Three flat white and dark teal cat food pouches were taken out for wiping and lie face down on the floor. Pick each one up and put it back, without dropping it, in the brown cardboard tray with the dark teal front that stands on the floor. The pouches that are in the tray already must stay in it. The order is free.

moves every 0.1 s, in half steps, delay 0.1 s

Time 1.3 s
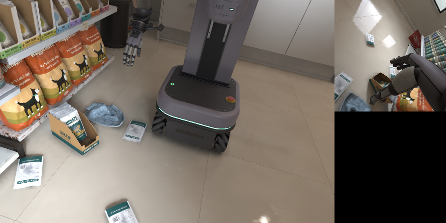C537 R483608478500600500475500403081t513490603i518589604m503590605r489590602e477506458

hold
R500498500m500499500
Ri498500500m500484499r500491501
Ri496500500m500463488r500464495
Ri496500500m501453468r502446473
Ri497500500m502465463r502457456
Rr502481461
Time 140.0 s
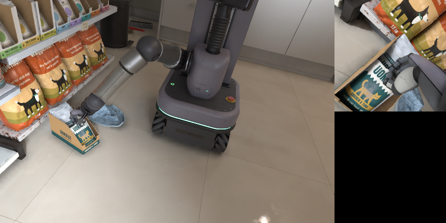C537 R428684449500600499414500550000t515538587i516549593m505538553r492536547e496582449

Rt500499502i500496497m500500501
Rt499489504i499505499m500499504r500499503
Rt498477505i498515499m500499507r500498506
Rt497476503i497519499m500501506r500498506
Rt498481500m500500505r500499505
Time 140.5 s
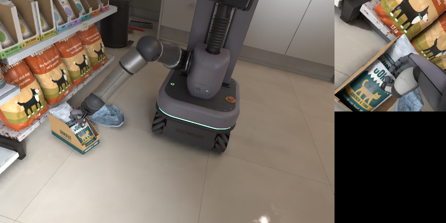C537 R428684449500600499414500550011t514524592i514558592m505536558r492534551e496582449

Rm500500504
Ri500502500
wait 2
R499498502
hold
R499494502
R497488500
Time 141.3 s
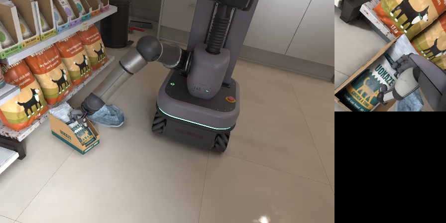C537 R428684449500600499414500550030t512510591i513569591m505537563r492534555e496582449

R496480502
R496468502
R497454503e496462526
R503440500e505450531
R514428493e515444531
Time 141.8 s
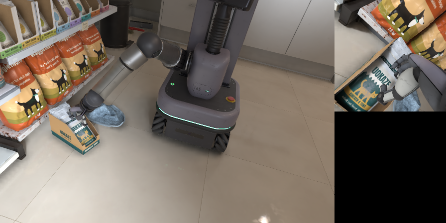C537 R427679450499600499414500550030t512510591i513569591m505537563r492534555e496579451

R531422482
R549420471
R566420459
R577420453
R576426454
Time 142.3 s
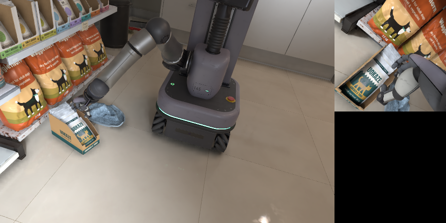C537 R434664445499600499414500550030t512510591i513569591m505537563r492534555e504567456

R565438461501500498500
R545456472
R526476485
hold
hold
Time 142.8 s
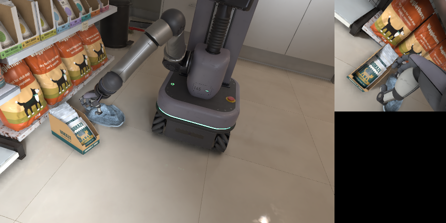C537 R446653438500600500414500550030t512510591i513569591m505537563r492534555e514560460

hold
hold
hold
hold
hold
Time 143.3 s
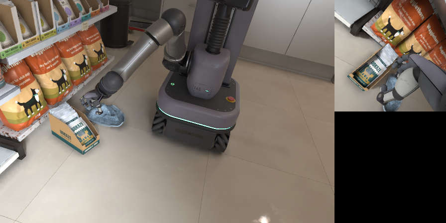C537 R447652438500600500414500550030t512510591i513569591m505537563r492534555e515560460

hold
hold
hold
hold
hold
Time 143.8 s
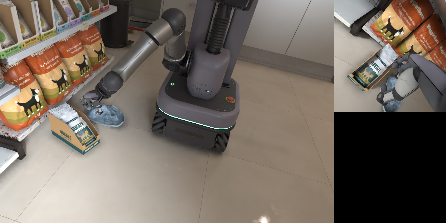C537 R446652438500600500414500550030t512510591i513569591m505537563r492534555e515560460

done
